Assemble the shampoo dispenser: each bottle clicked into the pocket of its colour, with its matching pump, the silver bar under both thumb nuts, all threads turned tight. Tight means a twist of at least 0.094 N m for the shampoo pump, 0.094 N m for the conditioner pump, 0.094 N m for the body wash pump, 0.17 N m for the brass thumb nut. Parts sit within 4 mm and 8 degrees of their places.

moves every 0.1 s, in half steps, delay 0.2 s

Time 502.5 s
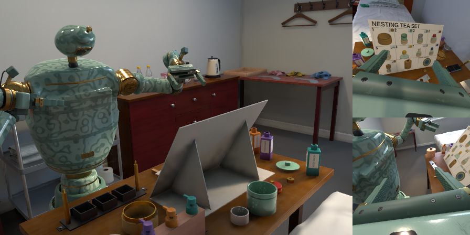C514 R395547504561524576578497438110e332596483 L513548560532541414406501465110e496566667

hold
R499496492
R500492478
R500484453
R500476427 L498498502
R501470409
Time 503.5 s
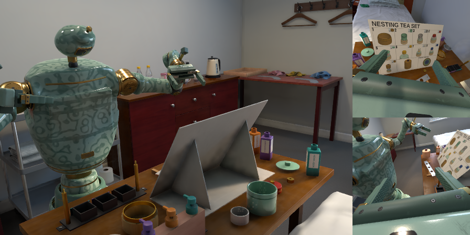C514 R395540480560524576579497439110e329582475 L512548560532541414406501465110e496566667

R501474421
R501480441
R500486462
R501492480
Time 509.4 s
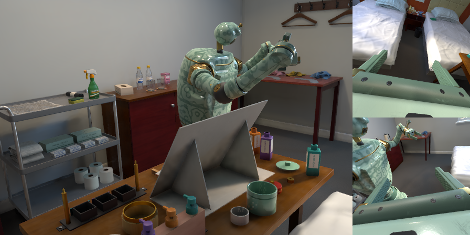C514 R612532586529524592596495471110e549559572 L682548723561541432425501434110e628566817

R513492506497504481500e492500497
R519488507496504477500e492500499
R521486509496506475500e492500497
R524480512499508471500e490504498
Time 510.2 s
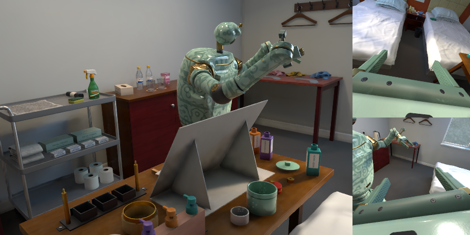C514 R621527589543515589586464464110e546559571 L682548723561541432425501434110e628566817

R531448511514518466500e484504497
R529444509518520466500e484504497
R528440503522520467500e484504497
R527438496525524470500e482506497
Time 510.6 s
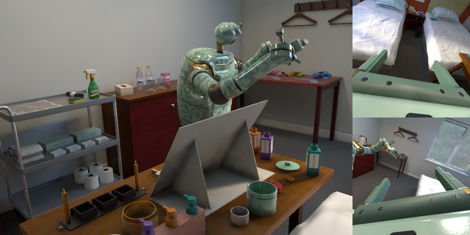C514 R628516592555496583569447451110e543560571 L682548723561541432425501434110e628566817

R526438488530526475500e482506497
R526442480536528479500e484504497
R525450470539530486500e480506499
R528462462540532492500e482504499
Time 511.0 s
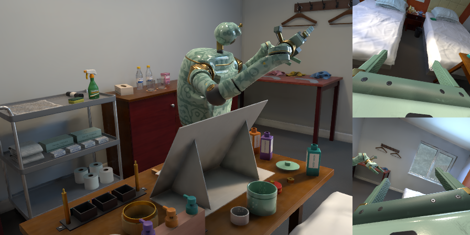C514 R634504590565468569548447430110e540560570 L682548723561541432425501434110e628566817

R530476454541532499500e482504499
R531494446544534505500e482504499
R532514442543534511500e482504499
R530534442541536519500e482504499
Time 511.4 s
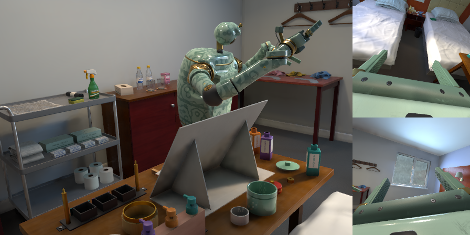C514 R640497582576449540527469409110e537561570 L682548723561541432425501434110e628566817

R529556444540534527500e482502499
R527574448539534533500e482502499
R522592453534532538500e484502499
R512604463530528541500e484500499
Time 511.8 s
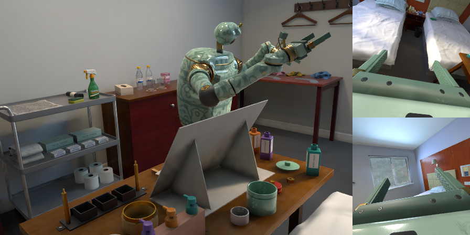C514 R647506569590456503504502400110e533561570 L682548723561541432425501434110e628566817

R505614472527528545500e484500499
R495618481523524548500e486500500
R485620490518522552500e486500500
R476618496514518551500e486494498
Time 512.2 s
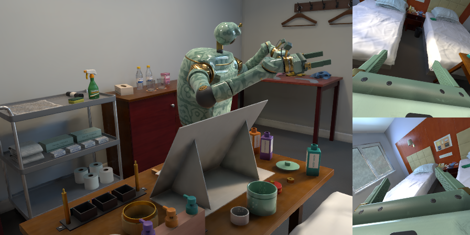C514 R650526563596483479483519403110e529562570 L682548723561541432425501434110e628566817

R469610503512514549500e488496498
R462602508511512546500e490498500
R460592512507510546500e492498501
R457582513503506541500e494498501
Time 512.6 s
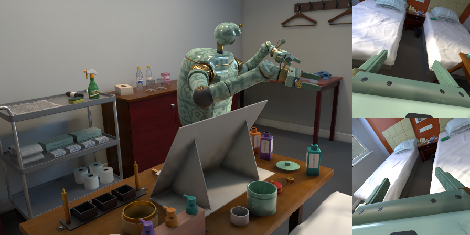C514 R645551562592522467463520409110e526562569 L682548723561541432425501434110e628566817

R459572514502504537500e494498499
R462560510503502533500e494500499
R464548510501502529500e496498499
R470536509500502522500e498502502
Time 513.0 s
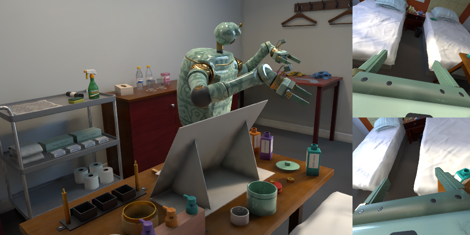C514 R635572565577552463453508412110e524562570 L682548723561541432425501434110e628566817

R476526508501500516500
R483518505500500512500
R491510503
R498502502500500502500
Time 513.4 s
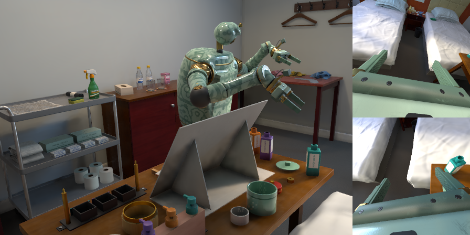C514 R629579567568563463452501412110e523562570 L682548723561541432425501434110e628566817

hold
hold
hold
R501500494500506500460
R500504488500516500460
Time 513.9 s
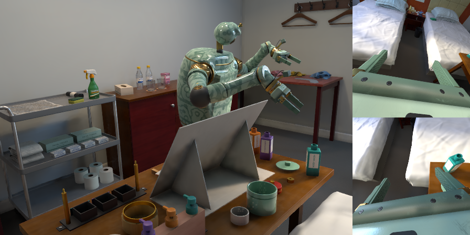C514 R628580567567564463452500412110e523562570 L682548723561541432425501434110e628566817

R502508476500530500470
R502512466498542500500
R502516462498550500500
R501518458498556498500
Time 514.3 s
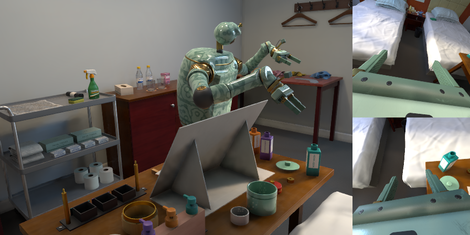C514 R629581563560564453438500421068e526563570 L682548723561541432425501433110e628566817

R501518458498558498500
R501516458496558499500
R499518459496558499500
R499518459498558500500
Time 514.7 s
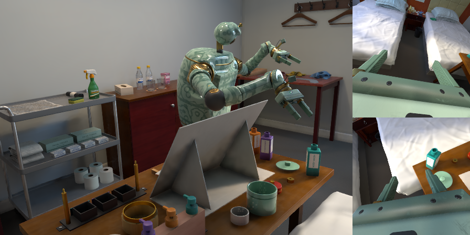C514 R629585554537563432412500452068e539566571 L682548723561541432425501433110e628566817

R498518461498556500500
R498518463498556500500
R498518465498556500500
R498520465498554500500
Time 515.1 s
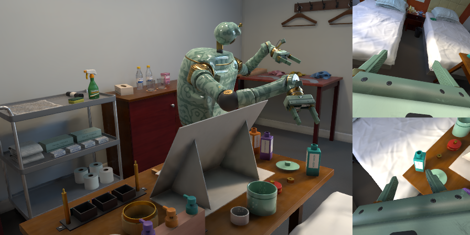C514 R629589546509562422401499488068e554568576 L682548723561541432425501433110e628566817

R492526462498542500500
R489528458498528500500
R489524466
R491516478
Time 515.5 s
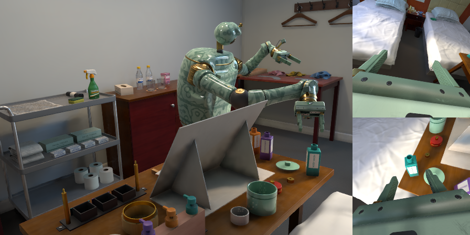C514 R629594538479561423403499525068e568569583 L683548723561541432425501433110e628566817

R496508489500500498500
hold
hold
hold
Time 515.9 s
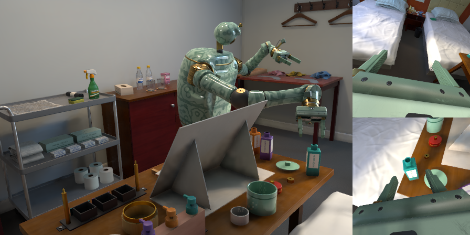C514 R627598532475561424405500531068e569569583 L682548723561541432425501434110e628566817

R494508489
R490520476
R487534457
R483546443500500502500
R482548438
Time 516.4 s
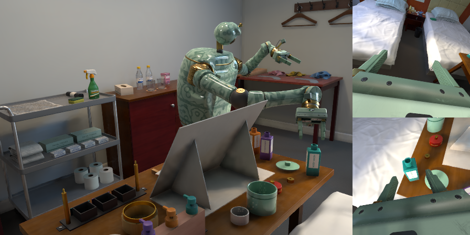C514 R626600530475561424405500531068e568569583 L682548723561541432425501434110e628566817

R485542445
R488528462
R492518476
hold
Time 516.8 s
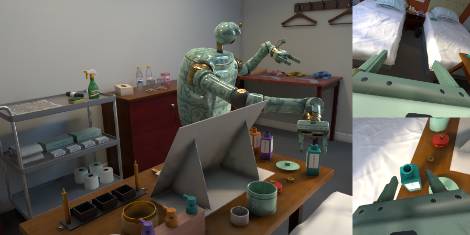C514 R623610517474560424405499532068e569569584 L682548723561541432425501433110e628566817

hold
hold
R500500500500500500471
hold
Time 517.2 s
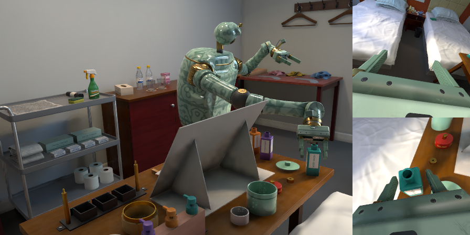C514 R622612514475560424405499531068e569570584 L682548723561541432425501434110e628566817

R500498500
hold
hold
R498498500500500500494
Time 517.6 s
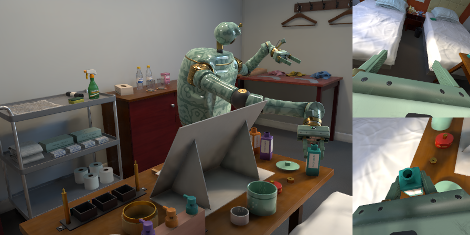C514 R622612514475560424405499531043e570570584 L682548723561541432425501434110e628566817

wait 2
R500498502
R500496502
R500486502
R498470500
R496444499
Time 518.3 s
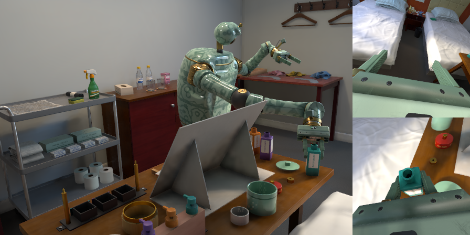C514 R622612514475560424405499531043e570570584 L682548723561541432425501434110e628566817

R490424498e479468478
R474412496
R463408492
R455406489
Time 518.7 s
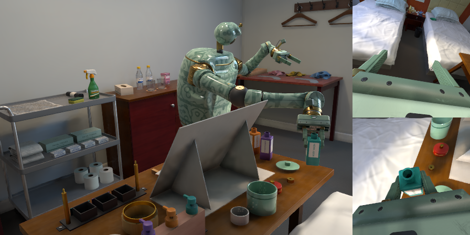C514 R621599514475560424405499531043e567565581 L682548723561541432425501434110e628566817

R451406488
R451408488
R451410488
R451410488
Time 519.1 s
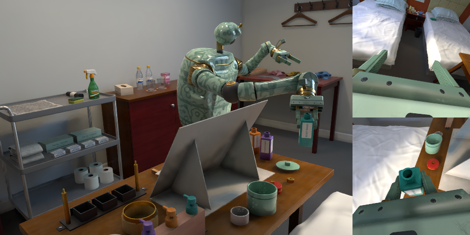C514 R611579512475561424405499531043e558559575 L682548723561541432425501434110e628566817

R451408488
R451410488e471460491
R455414489
R461426492
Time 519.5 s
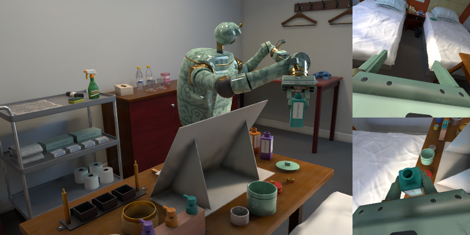C514 R602562509475561424405499531043e551553572 L682548723561541432425501434110e628566817

R469442493
R479460494
R486474498
hold
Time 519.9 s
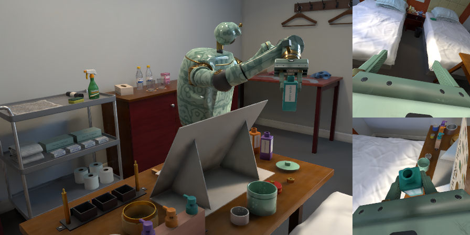C514 R594545507475560424405499531043e547546571 L682548723561541432425501434110e628566817

R498496500
R500498500
hold
hold
hold
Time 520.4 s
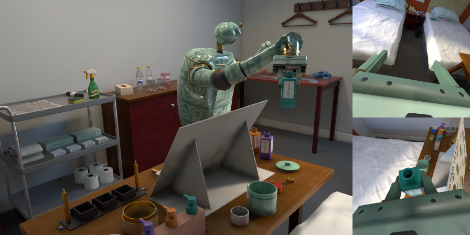C514 R593543506475560424405499531043e547544571 L682548723561541432425501434110e628566817

R498498502
hold
hold
R500498502
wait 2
R498492502 L498494502
R498478502e503492505 L498482502e502492498
R495462503498500498500e509482510 L495464503e502478498
R495448503e512470516 L495450503498500498500e500460500
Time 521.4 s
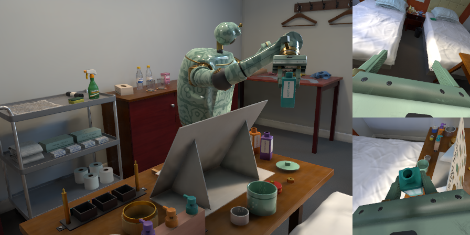C514 R592543506475560424405499531043e547544571 L682548723561541432425501434110e628566817

R495444503e516462517 L495446503e500452500
R498452502e514462516 L500452502e502452502
R500462500e508464513 L502462500e498456502
R500462500e508464513 L500464500e498456502
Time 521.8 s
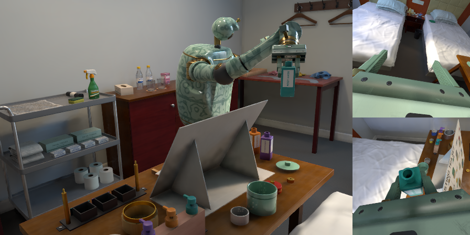C514 R592533507475560424405500531043e549538574 L682538724561540432425501434110e628558817

R500464502e508466513 L498462502e498458502
R502466502e508466513 L500464502e498458502
R502466500e510466516 L500466500e498460502
R500470498e512468516 L500472498502500502500e498462502
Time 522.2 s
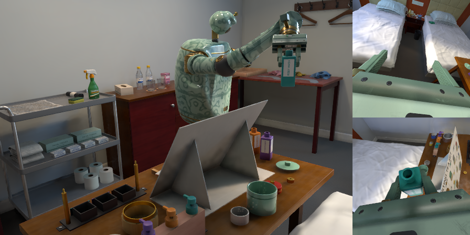C514 R592524507475560424405500531043e551530577 L682530724561540432425501434110e628549817

R500482498e510478514 L502480500e496470499
R502494500502500502500e508494511 L502494500
Re509504506
R502500500500500500500
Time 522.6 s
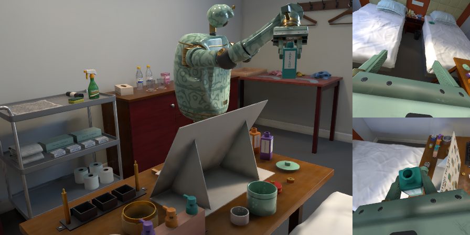C514 R592519506475560424405500531043e553524580 L682524723561541432425501434110e627541818

hold
hold
B499499500
B496496500
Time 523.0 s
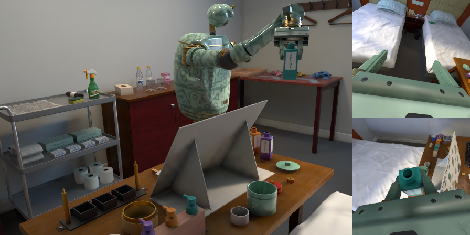C514 R593519506475560424405499531043e554524581 L683524723561541432425501434110e627541817

B492491500
B488486500
B483481500
B478476500
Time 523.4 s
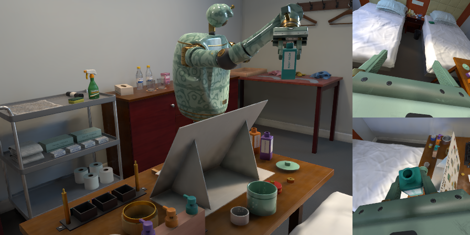C514 R592519506475560424405499531043e552524580 L682525723561541432425500434110e625541817

B475472501
B472468501
B470465500
B467463500
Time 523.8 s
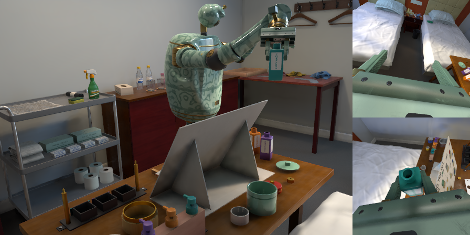C514 R578519502475560424405499531043e539524577 L668524719561541432425501434110e612541813

B465462501
B464460501
B465460500
B465461500
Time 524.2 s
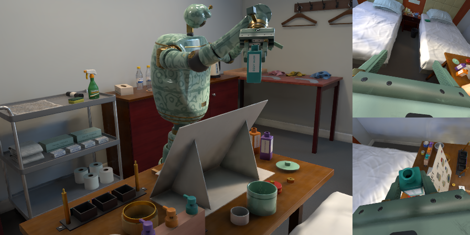C514 R558519496475560424405499531043e519524571 L647524713561541432425501433110e592541807

B466462500
B468464501
B471467501
B474470500
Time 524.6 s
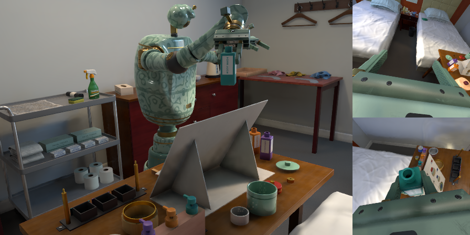C514 R536519490475560424405499531043e497524564 L625524707561541432425501433110e570541801

B478474500
B481479500
B485484500
B490489500
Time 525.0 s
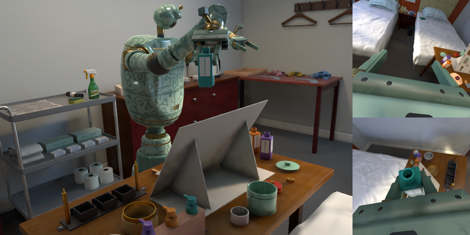C514 R519519484475561424405500531043e481524559 L608524702561541432426501433110e553541796

B495494500
hold
hold
hold
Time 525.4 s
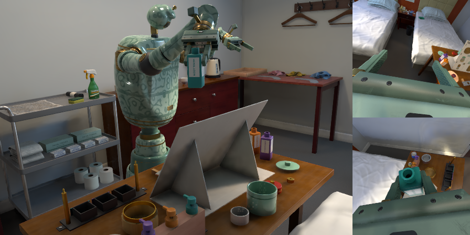C514 R512519483475560424405500531043e474524557 L601524700561541432426501433110e546541794

hold
hold
hold
hold
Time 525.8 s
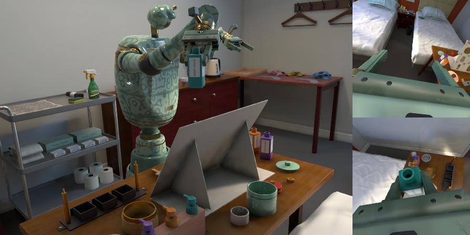C514 R513519483475560424405500531043e474524557 L602524700561541432426501433110e546541794

R488506498500502500500
R475516494500504500500
R455532489500506500500
R438548484500510500500
R426556482500512500500
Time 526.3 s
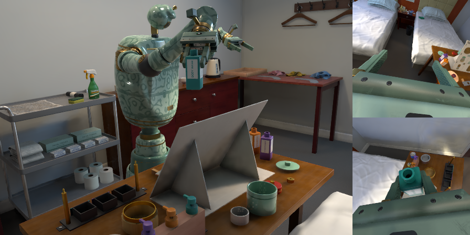C514 R510521482474560425405500532043e472526556 L602524700561541432426501433110e546541794

R420560481500512500500
R418562479500512500500
R416562478500514500500
R418562479500514500500
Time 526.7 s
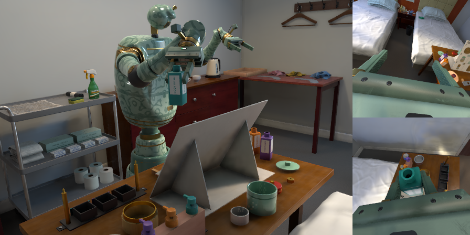C514 R496533478469560427408500539043e460536553 L602524700561541432426501433110e546541794

R418562481500512500500
R420560481500512500500
R418562481500512500500
R418562479500512500500
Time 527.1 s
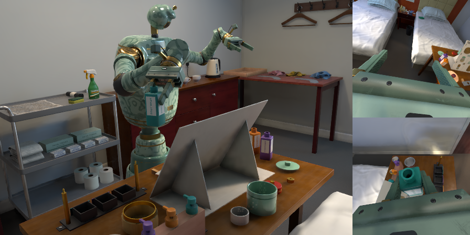C514 R478547473462560430412500548043e446543551 L602524700561541432426501433110e546541794

R418562479500512500500
R420562481500512500500
R420560481500512500500
R420560481500514500500
